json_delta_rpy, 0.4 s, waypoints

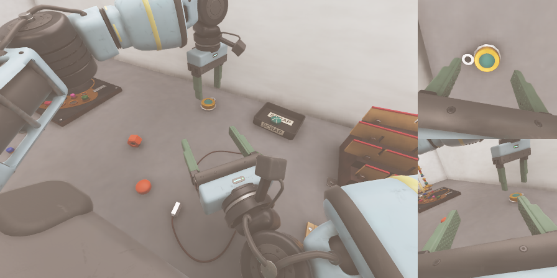R 430 139 910, 66 75 0, 75 -66 1, 86. L 650 261 868, 1 -1 -100, -98 22 -1, 75. Base. Head 28 47. Camera 230 37 1152, 60 32 -73, 47 -88 0

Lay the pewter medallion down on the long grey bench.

{"left": {"position": {"x": 0.0, "y": 0.3, "z": 40.2}, "rotation": {"roll": 0.0, "pitch": 0.1, "yaw": 0.0}}}
